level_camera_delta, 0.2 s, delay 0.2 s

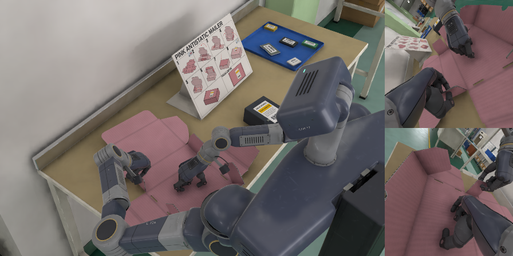R 1 1242 970, 0 100 0, -94 0 -35, 29, tips 16 16 107, 16 77 107, 6 44 74, -10 40 66, -22 39 59. L -179 1179 970, -10 99 9, -69 0 -73, 0, tips 17 -38 106, 19 -52 107, 7 -44 66, -10 -40 62, -21 -39 56. Base. Camera 1241, 0 69 72, 100 -1 0

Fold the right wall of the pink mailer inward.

R502518500500500500503t501498501i499501502m500500499r500500500l500500500 L526503469523500525500t504478485i505521483m500499498r500500496l500500498
